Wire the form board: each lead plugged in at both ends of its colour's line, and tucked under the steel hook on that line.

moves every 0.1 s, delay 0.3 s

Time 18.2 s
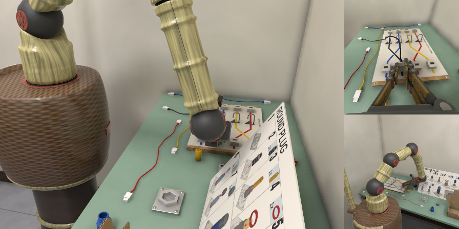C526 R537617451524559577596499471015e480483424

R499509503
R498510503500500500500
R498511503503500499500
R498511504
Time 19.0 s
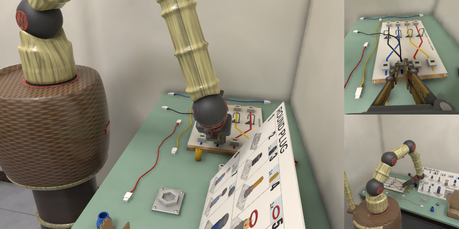C526 R537618451522568570596498472015e480479428

hold
R498510504
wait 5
R498505502499500500517
R498500501500500500500
R498499501
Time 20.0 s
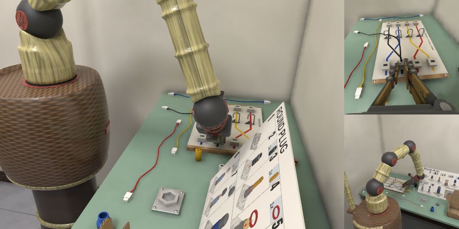C526 R537618451522567571596499472015e480480427

hold
R498499501
hold
hold
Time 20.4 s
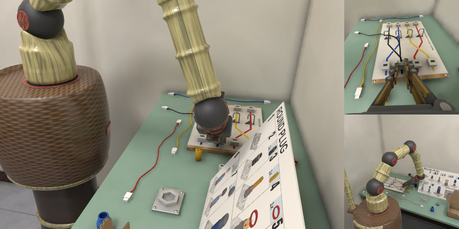C526 R537618451522567571596499472019e480480427

hold
hold
hold
R499496499
R498492497499499499500
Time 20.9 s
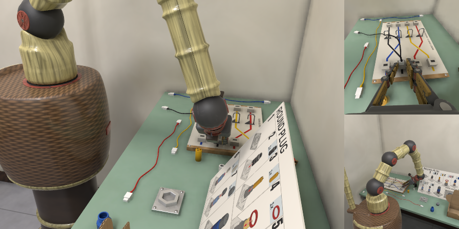C526 R537618451522567571596499472031e479479427

R497486495499498498500
R496482494499496497500
R496479494498494495500
R495477496496492494500
R494478501495490492500
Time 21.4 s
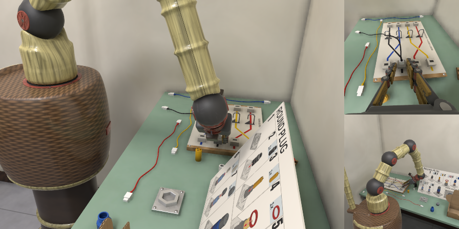C526 R536616450522567571596497473032e478477427

R494480505495487491500
R494484509495485490500
R494486510495484490500
R494487512495484489500
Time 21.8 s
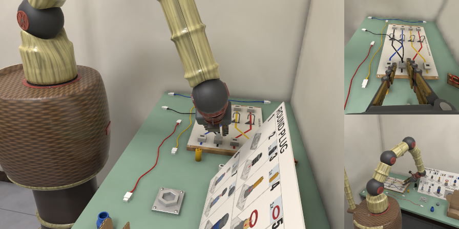C526 R534608448520569569598488483032e474470429

R494486512495484489500
R494486512495484489500
R494486512495484490500
R493487513495484490500
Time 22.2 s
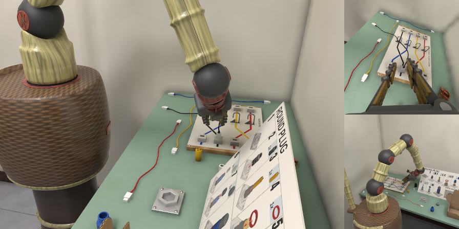C526 R532602451516571568596473506032e472465433

R494487513496484489500
R493489513496483489500
R494491513496483490500
R493493514496483490500
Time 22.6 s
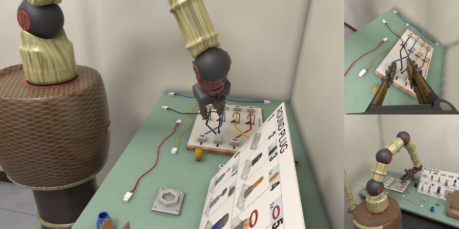C526 R530597456512574566587460529032e469459439

R492495515496483490500
R492497516497483490500
R492499516497483491500
R492500516497483491500
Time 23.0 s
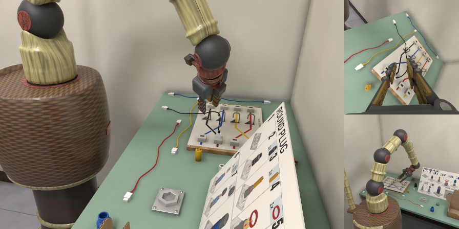C526 R528594461507577564570451551032e467456443

R492500516497483490500
R492500516498483490500
R491500517498482491500
R492499516498482491500
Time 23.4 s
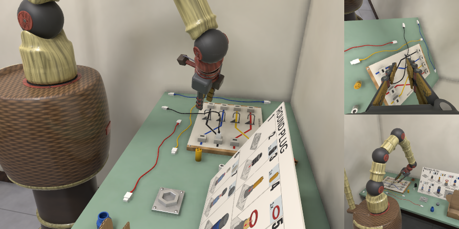C526 R525594468503579561548445568032e466454448

R492500516498482491500
R492500515498483491500
R492500516499483491500
R492499516499482491500
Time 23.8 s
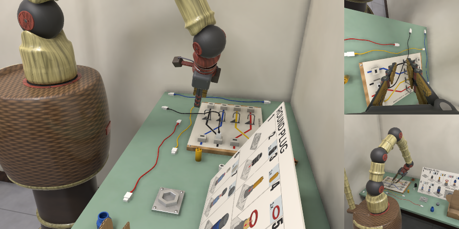C526 R522594474498581559522443579032e466452453

R491500516499482492500
R492500515499482492500
R491500515499482492500
R492499515500482492500
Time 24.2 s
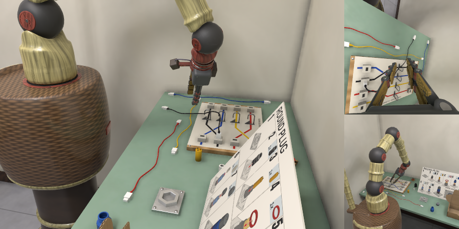C526 R519595481495583556494444582032e465451458

R491499516500482492500
R492500516500481492500
R491500516500481492500
R492500515501482493500
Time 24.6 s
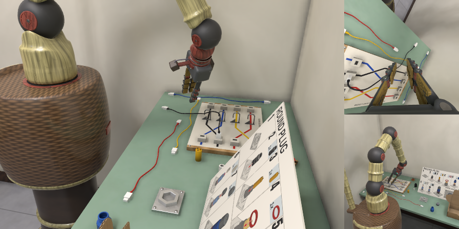C526 R516595487490584553467447578032e464451463

R492500515501482493500
R492500515501481493500
R492500515501481493500
R492499515501482493500
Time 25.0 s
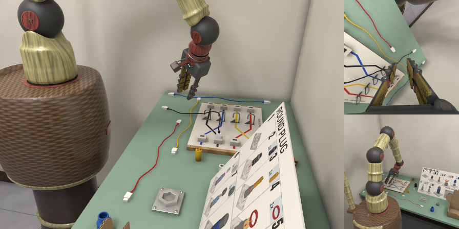C526 R512596494486586550442452566032e464450467

R492499514502482493500
R491499515502481493500
R491500515502481494500
R492500515502481494500
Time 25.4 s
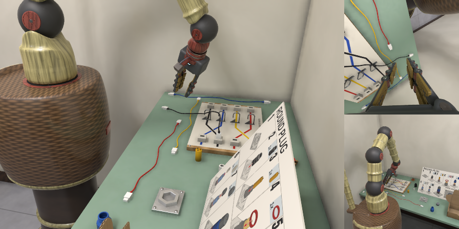C526 R510596501481587546422458547032e463450472

R492500514502481494500
R492500514503481494500
R492501514503481494500
R493503512503481495500
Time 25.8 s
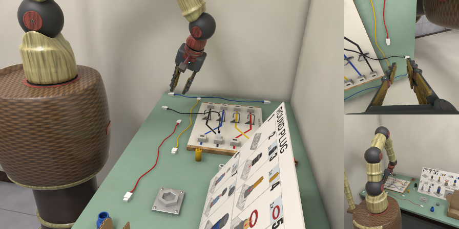C526 R506597507477588543409465523032e463450477

R494504511503481495500
R494506510503482495500
R494507510504482495500
R493507509504481495500
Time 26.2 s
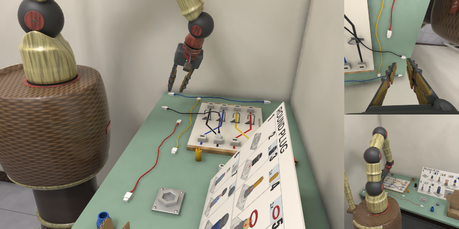C526 R504598513473588539404473496032e463451481

R494507509504481495500
R494508509504481496500
R494508509504481496500
R495508509505481496500
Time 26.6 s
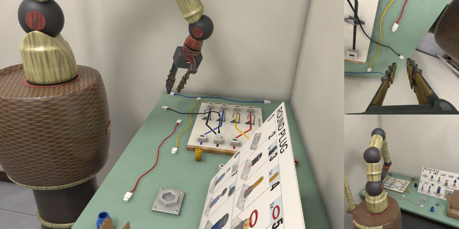C526 R502602517469588535407480469032e464454485

R494508509505481496500
R494508509505481496500
R495508509505482496500
R495509508504484497500
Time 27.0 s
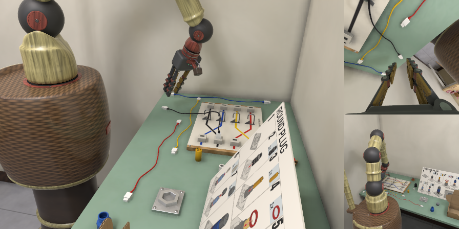C526 R500605522465588531418488444032e467457489

R495510506504486497500
R496510504503489498500
R497509503502492498500
R499507501501495499500
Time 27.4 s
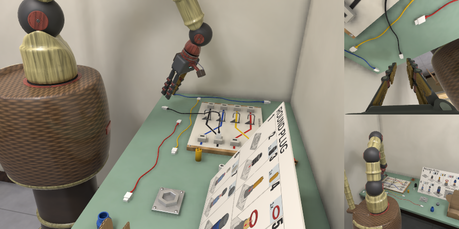C526 R498610526462588527435495424032e469461493

R499504500
R499501500
hold
hold
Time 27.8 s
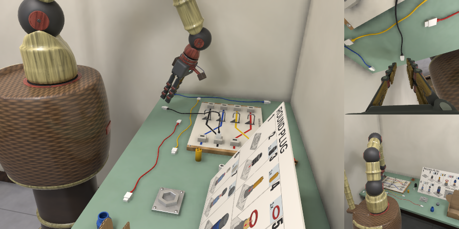C526 R497614527460588525445499416032e471464495

hold
hold
hold
hold
R499498497
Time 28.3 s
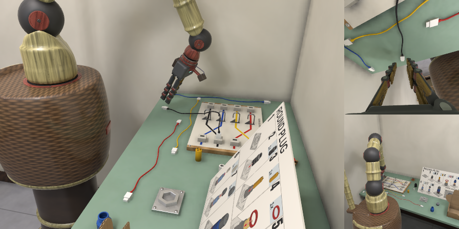C526 R497615527460588525445499416032e471464496

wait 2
R499499499
hold
R499499499501500500500
R497502500502500501500
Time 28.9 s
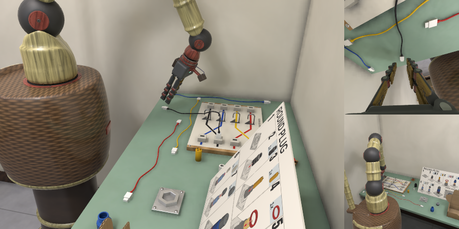C526 R497615527460588525445499416032e471464495

R495507500502500502500
R494513500503500503500
R494517501503500504500
R495516501
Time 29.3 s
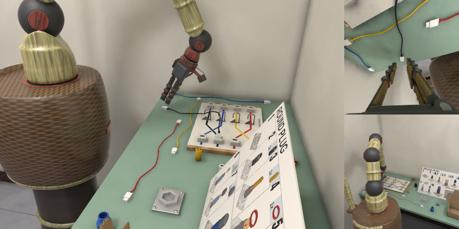C526 R496616527459587526445500416032e472465495

R496513500501500501500
R498507500
R497504500
R498502500
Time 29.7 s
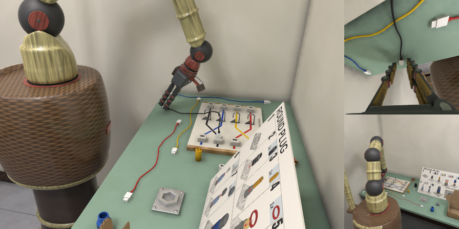C526 R495623528455585529446500416032e476472495

hold
hold
R499501499501500500468
R500500498
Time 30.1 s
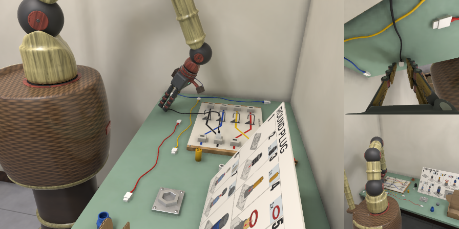C526 R494624528455585529446500416032e477473496

hold
R500500499500500499500
R500500499
hold
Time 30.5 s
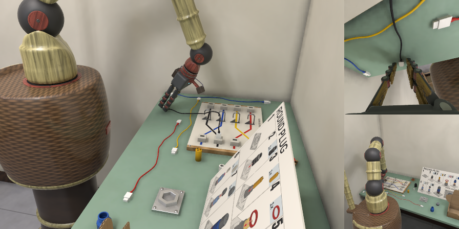C526 R494624528455584529446500416031e477473495

hold
hold
hold
R499497499
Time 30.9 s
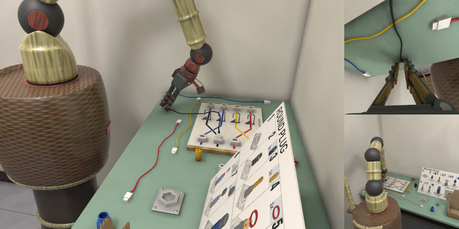C526 R495624527455585528446499416015e477473495

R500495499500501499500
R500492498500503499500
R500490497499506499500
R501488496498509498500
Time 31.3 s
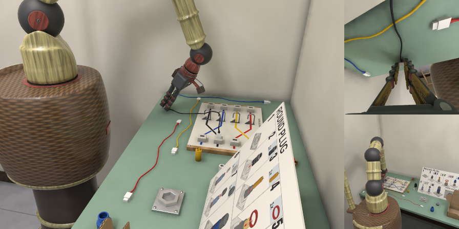C526 R495624527456585529446500416015e477473495

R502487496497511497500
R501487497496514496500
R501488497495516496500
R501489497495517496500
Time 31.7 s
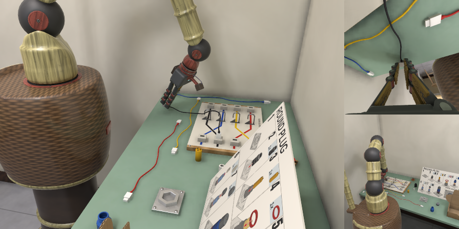C526 R495620526460586531438500422015e474469494

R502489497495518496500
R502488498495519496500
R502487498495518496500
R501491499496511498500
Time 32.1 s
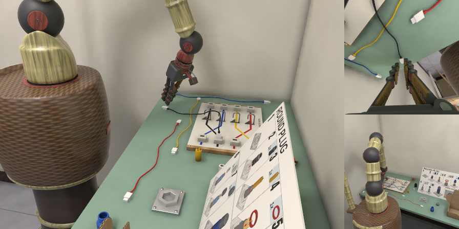C526 R496616525473590533421499438011e468462492

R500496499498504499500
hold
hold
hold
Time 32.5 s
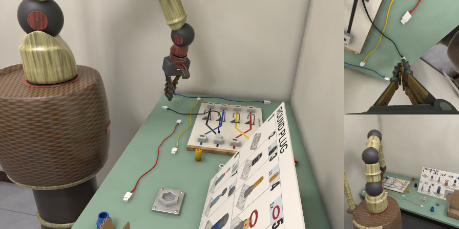C526 R497612525484593532410499456000e461456491

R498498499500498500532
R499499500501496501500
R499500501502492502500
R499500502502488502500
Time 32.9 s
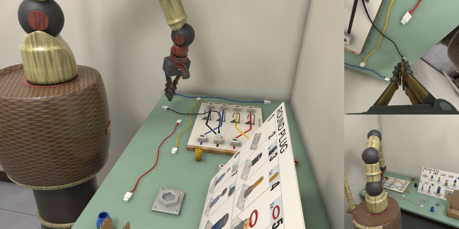C526 R497613525484593532411499455000e461456491

R499500502502485503500
R499501502502483504500
R499501502503482504500
R500501502503482504500
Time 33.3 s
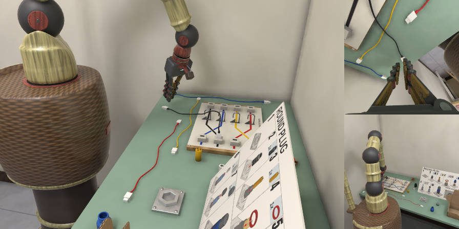C526 R497613526477592531417498444014e463457492

R499500502502483504500
R498500501501486503500
R499499501501490502500
R499499500501493501500
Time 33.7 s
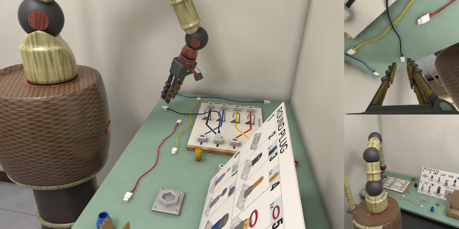C526 R497614527464590526434496425032e469462494

R499499500
hold
hold
hold
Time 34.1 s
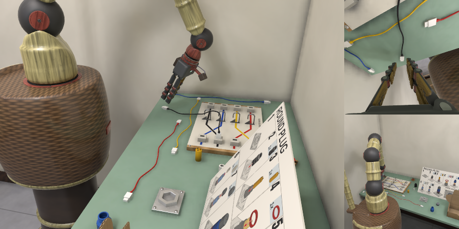C526 R497615528458588522445495417032e472465497

hold
R498502499501502501500
R496507499502503503500
R494513499502504504500
R494515499503504504500
R495515500502504503500
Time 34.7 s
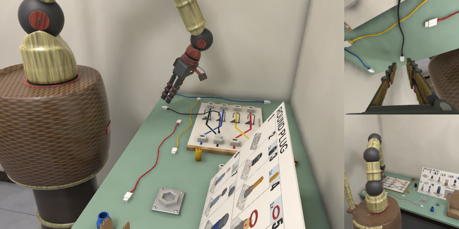C526 R497615528458588523444495417032e472465497

R496512500
R497508500
R497505499
hold
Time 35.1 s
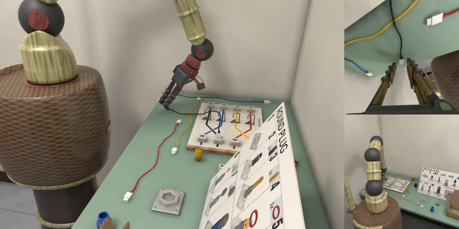C526 R495621528455585528440494420032e477471496

hold
hold
R500499498500500500468
hold
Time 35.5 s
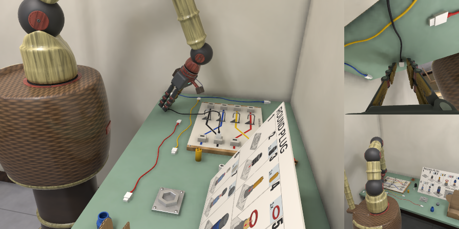C526 R495624528455585528440494420032e478473496

R501499497
hold
hold
hold
hold
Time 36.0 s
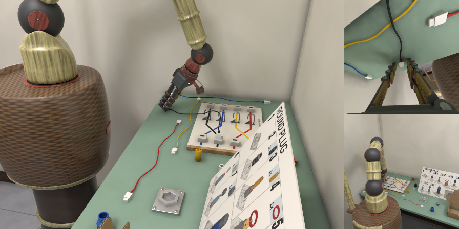C526 R495624528454584528440494420032e478474496

hold
R498499500
hold
hold
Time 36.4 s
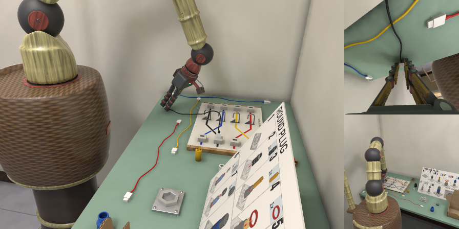C526 R495624527455585528440494420015e478474496

hold
R499497499
R499495498500501499500
R500492498500503499500
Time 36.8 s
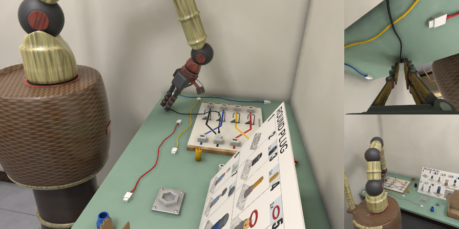C526 R495624527455585528440494420015e478474496

R501490497499505499500
R502489497498508498500
R502488497497511497500
R501487497496514496500
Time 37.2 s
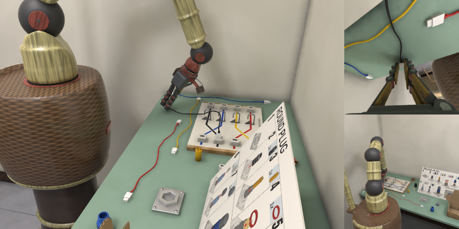C526 R495623527456585529438494421015e477472495

R501487496495516496500
R502488497495518496500
R502489497495518496500
R502489498494518496500
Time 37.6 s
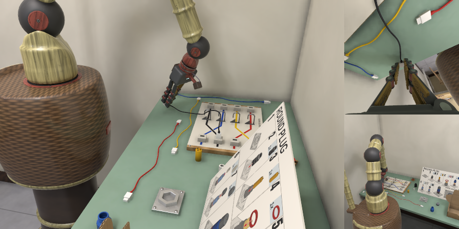C526 R496619526463588531427494432015e472466493

R502488498494519497500
R502486499494519497500
R503485499494518497500
R503484499493518498500
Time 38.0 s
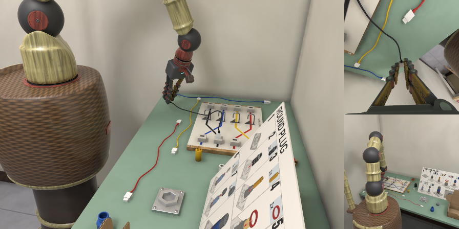C526 R497615525477592532412494453015e465459492

R503484499493519499500
R503483499493519499500
R503483499493518499500
R503483499493518499500
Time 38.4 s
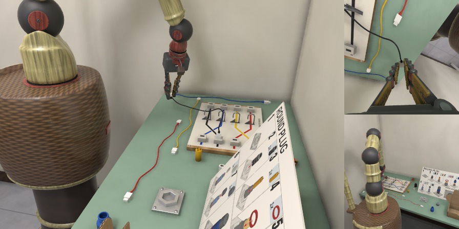C526 R499609525489595528402495478015e458452492

R503484500493519500500
R503484499493519501500
R503484499494519501500
R503483499494519502500
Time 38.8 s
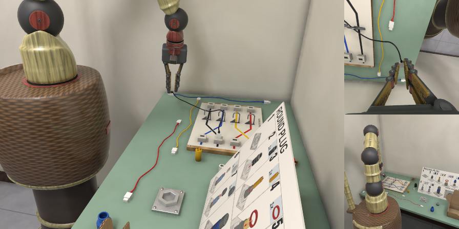C526 R500603525497598521400495505015e452445494

R502483499493519502500
R503483499493519503500
R503484499494519503500
R503484499494519503500
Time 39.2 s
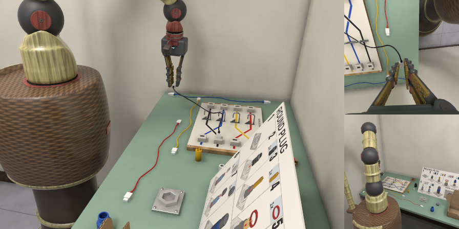C526 R502597525500599512405496532015e449440496

R503484499494519503500
R503484499494519504500
R504485499495519505500
R506486498495519505500
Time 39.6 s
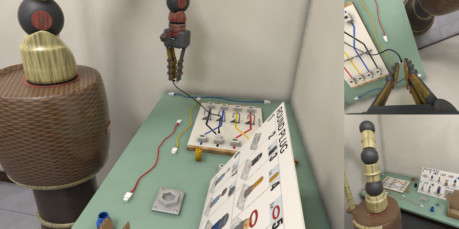C526 R503591525498600503417496556015e447438497

R507488497495519505500
R509488497496519505500
R510489497496519506500
R511490497497518506500
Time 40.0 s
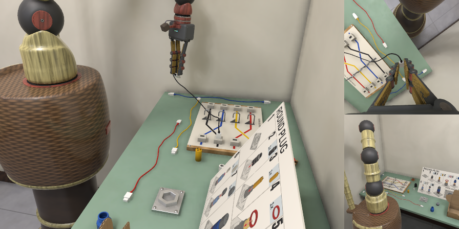C526 R505585525491600497436497577015e448438498

R511491497497518506500
R511490497497519506500
R511490496498519506500
R511490496499519506500
